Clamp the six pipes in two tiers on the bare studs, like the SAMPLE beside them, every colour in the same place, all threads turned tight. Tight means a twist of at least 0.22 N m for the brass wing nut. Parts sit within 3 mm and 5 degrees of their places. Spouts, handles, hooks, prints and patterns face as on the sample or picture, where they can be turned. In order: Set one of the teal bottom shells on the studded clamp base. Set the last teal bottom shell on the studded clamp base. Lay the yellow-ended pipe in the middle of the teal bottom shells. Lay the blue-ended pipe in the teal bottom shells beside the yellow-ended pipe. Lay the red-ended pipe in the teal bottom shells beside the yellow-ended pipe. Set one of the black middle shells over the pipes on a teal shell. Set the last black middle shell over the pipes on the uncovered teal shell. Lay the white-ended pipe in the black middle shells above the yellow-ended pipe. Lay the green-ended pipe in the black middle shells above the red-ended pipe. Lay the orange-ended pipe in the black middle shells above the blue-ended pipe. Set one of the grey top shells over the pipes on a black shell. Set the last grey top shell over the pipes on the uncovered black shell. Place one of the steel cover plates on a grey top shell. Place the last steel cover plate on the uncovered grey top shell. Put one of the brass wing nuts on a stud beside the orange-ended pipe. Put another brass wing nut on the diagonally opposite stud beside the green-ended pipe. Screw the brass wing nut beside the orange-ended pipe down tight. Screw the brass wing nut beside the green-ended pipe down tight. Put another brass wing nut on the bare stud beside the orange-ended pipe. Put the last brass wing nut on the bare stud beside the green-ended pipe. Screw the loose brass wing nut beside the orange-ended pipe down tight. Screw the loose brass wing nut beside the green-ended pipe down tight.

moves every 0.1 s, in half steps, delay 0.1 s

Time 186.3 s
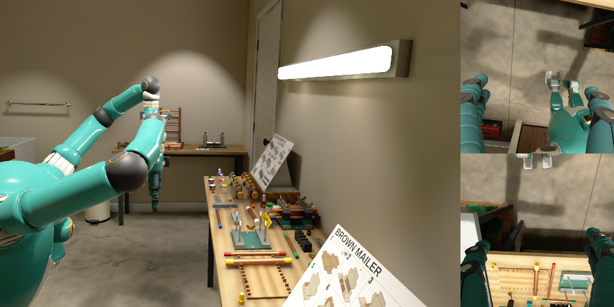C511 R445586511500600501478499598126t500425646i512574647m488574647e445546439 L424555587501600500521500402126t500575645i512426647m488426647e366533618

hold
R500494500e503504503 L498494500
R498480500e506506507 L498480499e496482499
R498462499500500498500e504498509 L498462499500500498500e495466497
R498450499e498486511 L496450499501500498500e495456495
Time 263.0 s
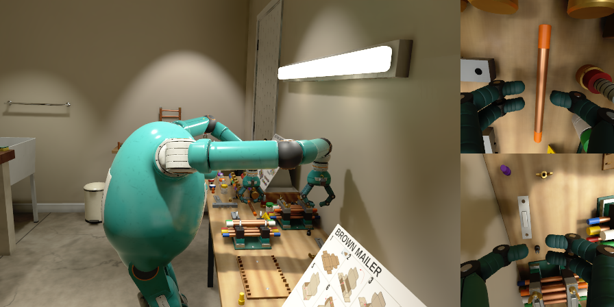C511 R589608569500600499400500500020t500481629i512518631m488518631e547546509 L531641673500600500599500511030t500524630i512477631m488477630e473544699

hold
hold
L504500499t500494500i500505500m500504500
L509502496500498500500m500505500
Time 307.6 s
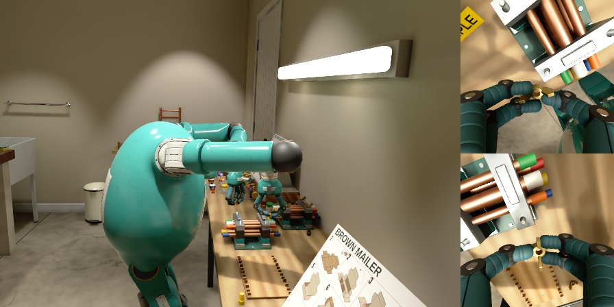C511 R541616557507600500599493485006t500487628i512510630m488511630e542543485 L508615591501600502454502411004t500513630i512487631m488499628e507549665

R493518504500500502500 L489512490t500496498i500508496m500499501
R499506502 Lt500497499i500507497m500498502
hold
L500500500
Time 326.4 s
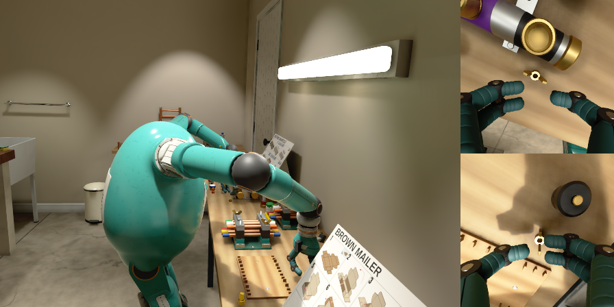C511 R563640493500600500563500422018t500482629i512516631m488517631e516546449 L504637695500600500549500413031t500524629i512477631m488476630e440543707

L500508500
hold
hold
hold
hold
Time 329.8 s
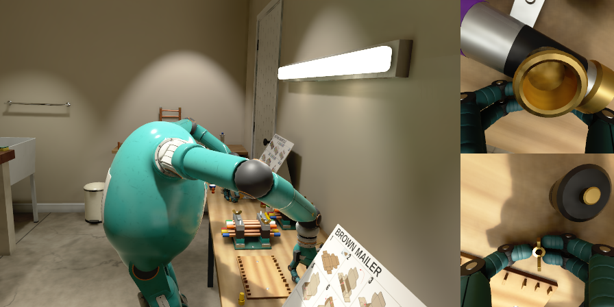C511 R563649493500600500555500416010t500486629i512513630m488513631e518550450 L508648698500600500551500414022t500520629i512481631m488481630e445549707

Rt500499500i500499500 Lt500498500i500505500m500505500
R500504500t500501498i500499499m500497498 Lt500497500i500505500m500505500
Rt500505497i500499498m500496498 Lt500497500i500505500m500505500
Rt500507496i500497498m500495497 Lt500496500i500505500m500505500
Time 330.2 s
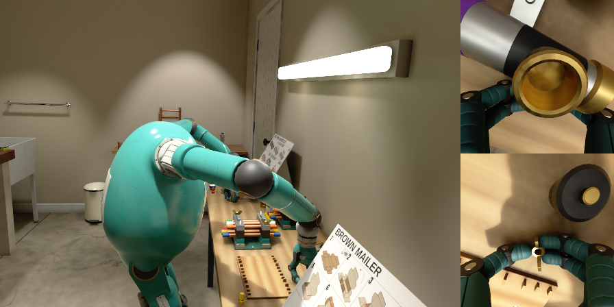C511 R563649493500600500555500416009t500485629i512510630m488512630e518550450 L508648698500600500551500414014t500517629i512486631m488486631e445549707

R500500500m500495498 Lt500501500i500505500m500501500
R498492500t500506498i500496499m500494498 Li500505500
R500480502 Li500505500
R502458508i500496498m500493497 Lt500498499i500500499m500502499
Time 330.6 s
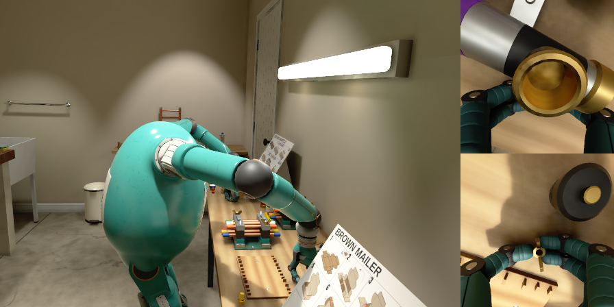C511 R563648493500600500555500416006t500487628i512509630m488512630e518550450 L508648698500600500551500414010t500517630i512492631m488488631e445549707

R500440518500498500500t500506497i500495498e498470500 Lt500494498i500501498m500504498
R504428550500494500500e511472512 Lt500492496i500502497m500506497
R505428583498492500500e529484526 Li500503498m500506497
R503436606498490499500e545494543 Lt500493497i500503499m500507497
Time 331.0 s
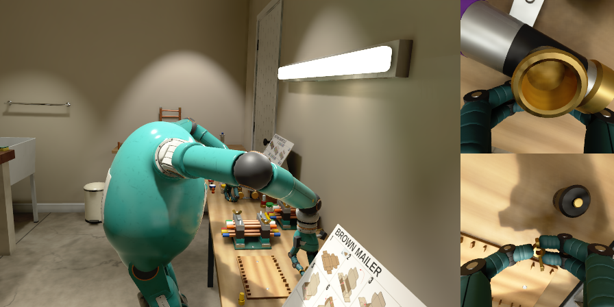C511 R563637498500600500557500418006t500488629i512509630m488512631e518545450 L508648698500600500551500414007t500515629i512494629m488488631e445549707

R493450617498488499500 L500502498m500508497
R474454615498486499500 L495494495i500502500
R452456608498486499500 L492488494t500493496m500509496
R428458597500486498500 L492474492
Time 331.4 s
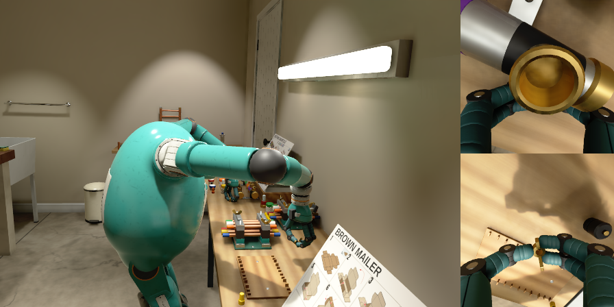C511 R561624523502600498564498423006t500488629i512509630m488512631e528544461 L507647697500600500551500414005t500514630i512497628m488488631e445549707

R413460584498486499500 L495464487
R400464573498486499500e530484550 L504450466
R394468564498486499500 L515440441500498500500
R388474555498486500500 L525440416500496500500
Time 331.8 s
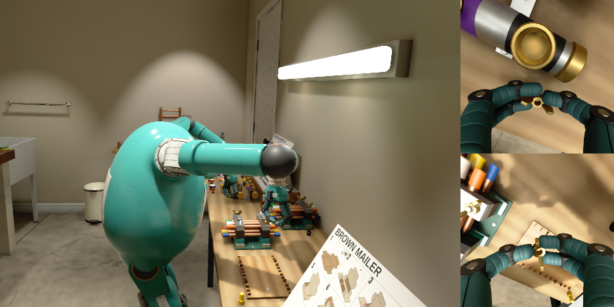C511 R543615542504600497571495430006t500488629i512509630m488512631e536542472 L506640693500600500551500414004t500514630i512498628m488488631e443545707

R387482551498488500500 L529448397500496500500
R398500545500492500500 L531458388500496500500e559502490
R415518539500494500500 L532464385500496502500
R446532525 L534468383500494502500
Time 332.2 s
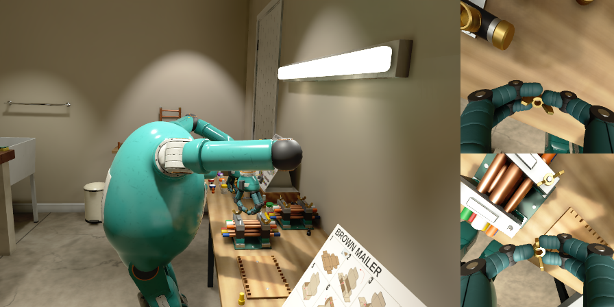C511 R519612553505600496577494437006t500488629i512509630m488512631e543542488 L512628672501600501553500415004t500514630i512498628m488488631e451544706

R476538512 L532470382498494500500
R492526502 L534468381500494500500
L532468382500494502500e600506452
L532470383500494500500e599500442
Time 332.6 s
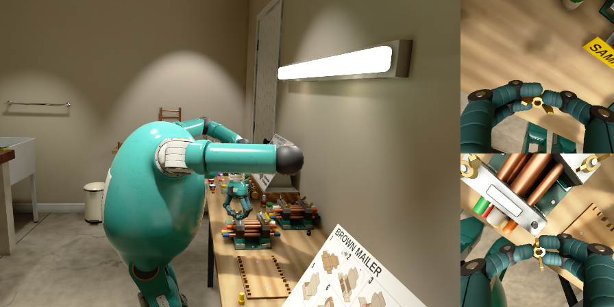C511 R511618557505600496578494438006t500488629i512509630m488512631e546548496 L519621646500600501557501418004t500514630i512498628m488488631e470548700

L532470385500494500500e595500434
L532472383e593502425
L534470383500496500500e587498416
L534474381500494500500e581496407
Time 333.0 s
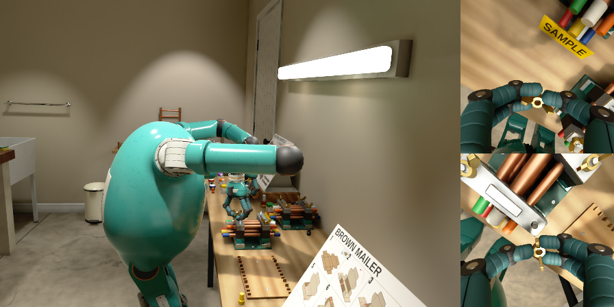C511 R511618557504600496578494438006t500488629i512509630m488512631e546548496 L526614621499600502560502420004t500514630i512498628m488488631e492548685

L532484382e572498403
L528500393500498500500
Rt500506498i500496498m500492496 L524516410
L515528443
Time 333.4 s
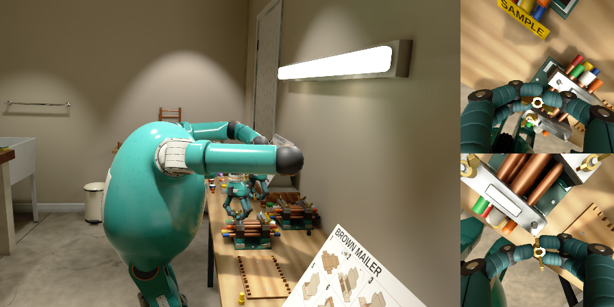C511 R511618557504600496578494438006t500488629i512509630m488512631e546548496 L533611595498600502562503422004t500514630i512498628m488488631e508548664

L508532473
L504522493
hold
L500500500
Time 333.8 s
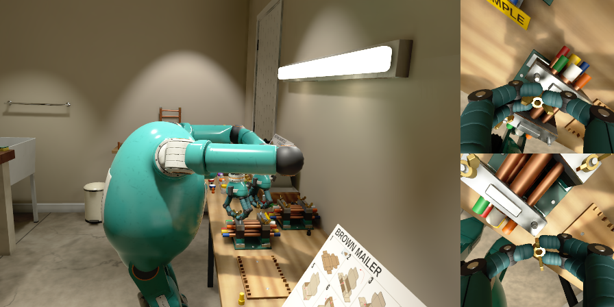C511 R511618557504600496578494438006t500488629i512509630m488512631e546548496 L535616587498600502562503422004t500514630i512498628m488488631e511551656

hold
R500500502 L500500502
R507500513 L506502509500498500500
R513500522500500498500 L512504516
R516502523 L514506515
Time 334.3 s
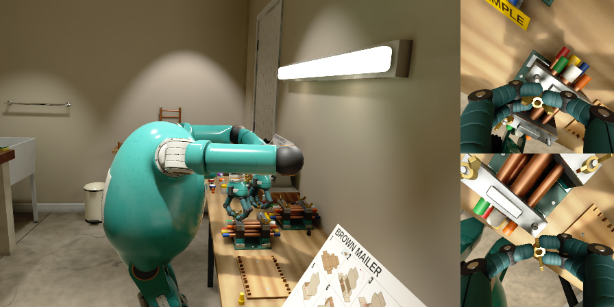C511 R512618558504600496578494438006t500488629i512509630m488512631e546548497 L536617588499600502563502422004t500514630i512498628m488488631e511551657

R513502520 L511508512
R507506511 L508510506
R501510504 L502512501
R500514500 L500514500
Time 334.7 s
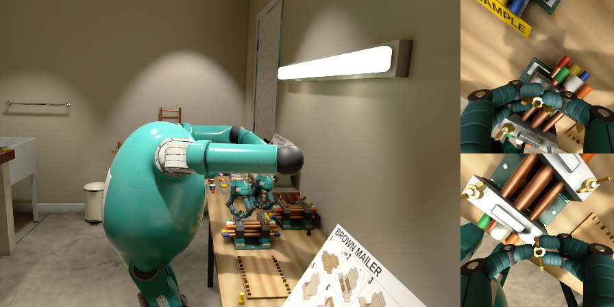C511 R515619562505600496578493438006t500488629i512509630m488512631e546548500 L538618591499600502563502422004t500514630i512498628m488488631e511552658

R500514500 L498514500
R500514500 L500514500
R500512500 L500512500t500493496i500501499m500510495
R500510498 L498512500
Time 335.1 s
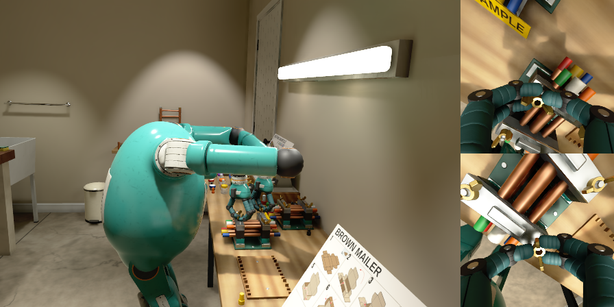C511 R515622562505600496578493438006t500488629i512509630m488512631e547551500 L538621591499600502563502422004t500514629i512498628m488488631e511554658

R500508500 L498508499
R500504500
L498502500
hold
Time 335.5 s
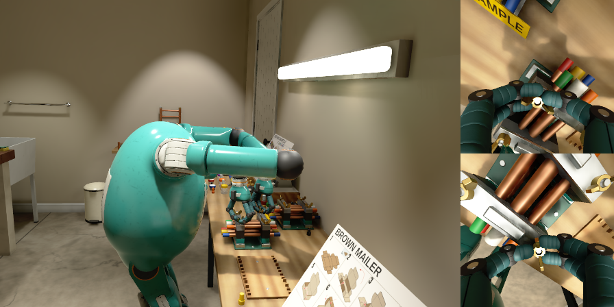C511 R515624562505600496578493438006t500488629i512509630m488512631e547552500 L538623591499600502563502422004t500514629i512499627m488488631e511555658

hold
Rt500503498i500498499m500496497 Lt500496498m500505498
R500498500t500500499i500499500m500499500 Lt500501500m500501500
Rt500498500i500502500m500502500 L498500500t500502500i500498500m500499500
R500496500t500497500i500503500m500503500 Lt500503500i500497500m500498499
Rt500496500i500504500m500504500 L498498500t500504500i500495501m500496500
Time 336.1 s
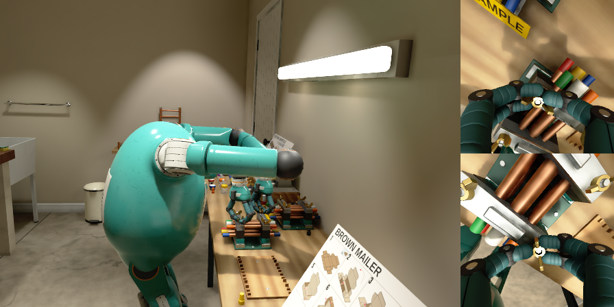C511 R515624562505600496578494438008t500486629i512509631m488512631e547552500 L538623591499600502563502422005t500515629i512498627m488488631e511555658

R502496500500500502500t500492500i500510500m500508500 L498496500t500507500i500487501m500492499
R502496500506500507500t500486501i500517500m500515500 L502494500497500497500t500516500i500483502m500485500
R502496501509500510500t500482505i500523507m500521507e495494468 L504494501495500495500t500518504i500473508m500479507
R504496499506500509500t500481512i500525516m500525515 L500496502495500495500t500518512i500472517m500475516
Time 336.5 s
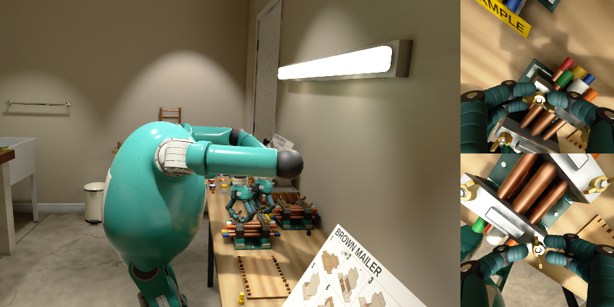C511 R515623562504600497578495438019t500481629i512516630m488518631e546551498 L538622591499600502563502422017t500521630i512491628m488482631e510555659

R506496499503500505500t500481515 L497498505495500497500t500517515
R506498499503500503500t500487511i500510508 L497498507498500499500i500488509
R508498498503500503500i500504503 L497496507498500499500i500492504m500497502
R508496498503500503500i500502501 L497496505497500497500
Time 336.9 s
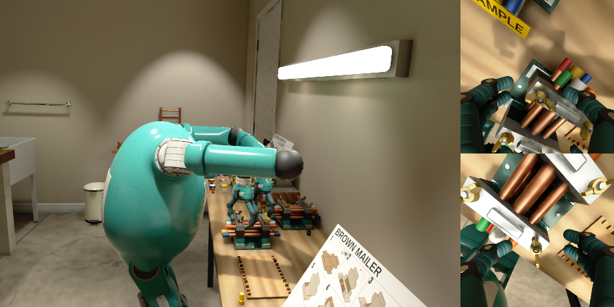C511 R516622562499600501578502438069t500458643i512543645m488544645e545550494 L538622591502600498563497422068t500543642i512461644m488456645e509554662

R508496498 L497498507
R508498498500500502500 L496500507498500499500
R507500496503500503500 L496500507498500499500
R509498496503500503500 L496498507498500499500
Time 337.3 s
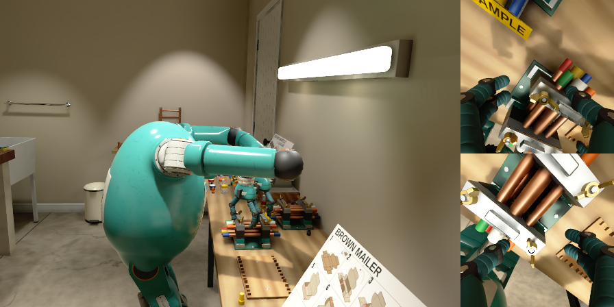C511 R518621561496600503578505438075t500454646i512545647m488545646e545550491 L537621593504600496563494422075t500547646i512455646m488455646e508554664

R511494493 L494494510498500499500
R511490493502500501500 L492490510498500499500
R511488495503500503500 L492488510497500497500
R513490493 L493490512497500497500
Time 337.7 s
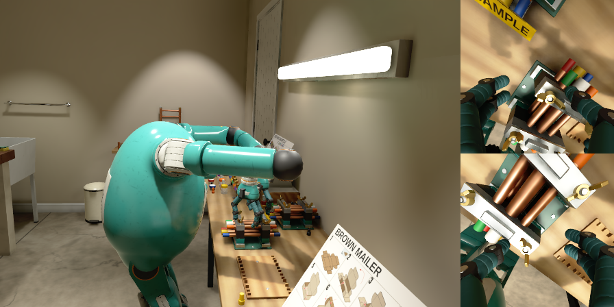C511 R520620560495600505578507438075t500454646i512545647m488545646e543549487 L536620595505600494563492422075t500547645i512455647m488455646e506554667

R513492493501500504500 L492492510498500499500
hold
hold
L500500500
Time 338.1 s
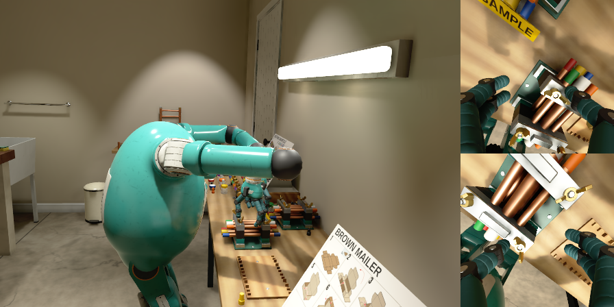C511 R522618559492600506578510438075t500454646i512545647m488545646e542548484 L535618597507599492563490423075t500547645i512455647m488455646e504553671

hold
R502500501
R513500501502500500500 L498500490
R525500500 L492498481498502500500
R533500492 L477498483
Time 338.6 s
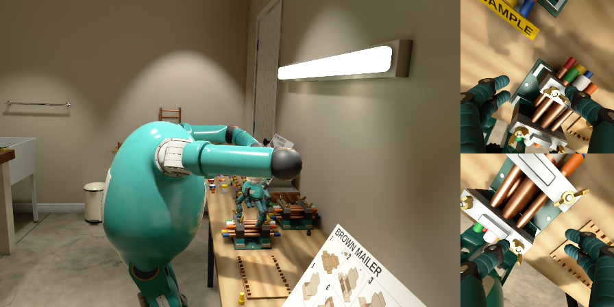C511 R523618559492600506578510438075t500454646i512545647m488545646e542548484 L534618596507599492563490423075t500547645i512455647m488455646e504553670

R535500482 L465500492
R525500467 L455500509
R508500457 L453500526t500499500
R480500459t500503500 L472500539
